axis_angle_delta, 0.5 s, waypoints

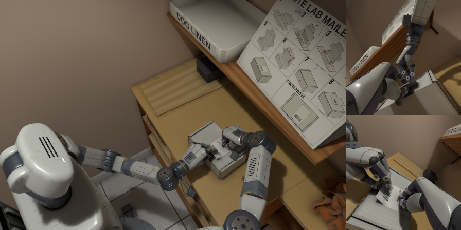R 637 -50 891, -8 18 -98, 9 98 17, 0, tips 15 43 123, 21 51 126, 4 48 124, -13 51 122, -27 53 109. L 571 -42 896, 81 -1 -58, -58 -4 -81, 0, tips 15 -36 124, 16 -58 124, 7 -45 63, -10 -43 56, -22 -42 51. Base. Camera 189 -404 1894, 30 50 -81, 79 -60 -8

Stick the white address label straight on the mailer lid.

right position: -0.1 0.0 -1.1; rotation: -0.50 0.81 0.31 0.5; gripper: 0.0; thumb: 0.1 1.1 -0.4; index: -0.1 -0.9 -0.3; middle: 0.0 -0.1 0.0; ring: 0.0 0.1 0.0; little: 0.0 0.0 0.0
left position: -1.1 0.2 0.9; rotation: -0.04 1.00 -0.06 9.1; gripper: 2.4; thumb: 0.1 1.9 -0.1; index: -0.1 -1.2 0.0; middle: 0.0 0.3 0.9; ring: 0.0 0.3 0.8; little: 0.0 0.2 0.6
base: 0.0 0.0 0.0
